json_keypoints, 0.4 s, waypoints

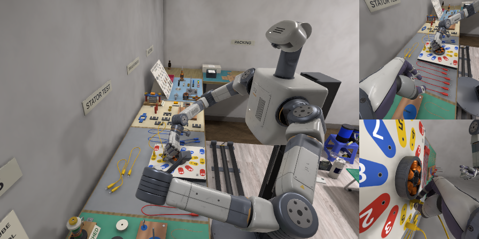R 533 -76 46, 69 25 -68, -34 94 0, 0, tips 14 37 123, 16 58 126, 7 44 68, -10 40 60, -21 40 54. L 525 295 228, -43 -25 -87, -51 86 0, 8, tips 15 -30 125, 15 -63 125, 6 -43 74, -10 -40 66, -22 -39 60. Base. Camera 551 777 744, -9 -87 -48, -100 9 3
{"right": {"points": [450.3, -105.2, 127.5, 536.6, -84.9, 46.1, 529.8, -66.1, 46.0], "thumb": [13.5, 37.0, 123.1], "index": [15.8, 57.7, 125.6], "middle": [6.7, 43.8, 67.5], "ring": [-9.8, 40.2, 60.0], "little": [-20.9, 39.5, 53.8]}, "left": {"points": [576.2, 325.6, 332.2, 517.9, 307.1, 228.0, 532.0, 283.0, 228.1], "thumb": [14.7, -30.3, 124.7], "index": [15.2, -62.9, 125.4], "middle": [6.5, -43.5, 74.1], "ring": [-9.8, -40.2, 66.1], "little": [-21.6, -39.2, 59.7]}, "base": [0.0, 0.0, 0.000]}

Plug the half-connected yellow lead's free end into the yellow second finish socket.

{"right": {"points": [451.6, -105.0, 126.1, 537.4, -85.7, 43.8, 530.6, -66.9, 43.6], "thumb": [20.2, 71.5, 103.8], "index": [23.8, 19.5, 102.5], "middle": [6.7, 43.7, 64.9], "ring": [-9.8, 41.2, 56.6], "little": [-21.1, 40.5, 51.4]}, "left": {"points": [578.4, 324.6, 331.3, 519.7, 306.3, 227.2, 534.0, 281.9, 227.3], "thumb": [15.4, -30.2, 124.9], "index": [15.2, -63.9, 125.7], "middle": [6.3, -43.2, 74.4], "ring": [-10.0, -39.9, 66.1], "little": [-21.1, -39.1, 59.6]}, "base": [0.0, -0.1, 0.000]}
